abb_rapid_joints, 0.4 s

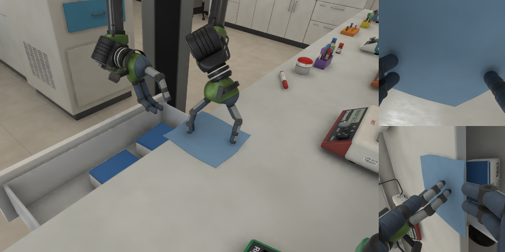R joints -4 11 110 64 -46 129, 662 -40 243, 59 57 -57, -41 -40 -82, 46, tips 0 -32 145, 12 31 147, -12 31 147. L joints -16 37 84 -36 -96 -100, 723 98 183, 31 -15 -94, 37 93 -3, 100, tips 0 59 146, 12 -58 146, -12 -58 147. Torso joints 525. Camera 1270 -50 616, -79 12 -60, 10 99 7
T_ROB_R: MoveAbsJ [-3.5,10.7,110.3,64.3,-46.1,128.8], vmax, fine, tool0;
T_ROB_R: g_MoveTo 45.7;
T_ROB_R: Set_thumb [0.0,-31.8,145.4];
T_ROB_R: Set_index [11.5,31.0,146.5];
T_ROB_R: Set_middle [-11.5,31.0,146.5];
T_ROB_L: MoveAbsJ [-15.8,36.6,84.4,-36.4,-95.8,-100.1], vmax, fine, tool0;
T_ROB_L: g_MoveTo 100.2;
T_ROB_L: Set_thumb [0.0,59.4,145.7];
T_ROB_L: Set_index [11.5,-57.9,146.4];
T_ROB_L: Set_middle [-11.5,-58.1,146.7];
Set_torso [524.7];

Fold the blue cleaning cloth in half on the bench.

T_ROB_R: MoveAbsJ [-3.5,10.7,110.2,64.3,-46.1,128.8], vmax, fine, tool0;
T_ROB_R: g_MoveTo 45.9;
T_ROB_R: Set_thumb [0.0,-32.1,145.1];
T_ROB_R: Set_index [11.5,31.4,146.6];
T_ROB_R: Set_middle [-11.5,31.4,146.6];
T_ROB_L: MoveAbsJ [-16.4,36.1,84.9,-37.0,-96.5,-99.4], vmax, fine, tool0;
T_ROB_L: g_MoveTo 100.4;
T_ROB_L: Set_thumb [0.0,59.2,146.0];
T_ROB_L: Set_index [11.5,-58.5,146.7];
T_ROB_L: Set_middle [-11.5,-58.5,146.7];
